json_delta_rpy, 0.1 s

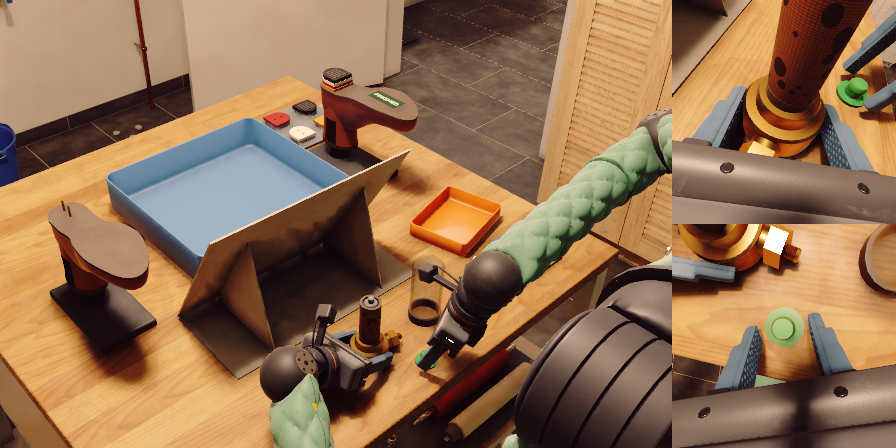R 495 -64 24, 36 16 -92, 39 -92 0, 44. L 575 4 21, 8 -90 -42, -100 -9 0, 68. Camera -67 692 993, 58 -55 -60, -69 -73 1

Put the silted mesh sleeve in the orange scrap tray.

{"right": {"position": {"x": 0.0, "y": -0.2, "z": 18.1}}, "left": {"grip": 0.52}}
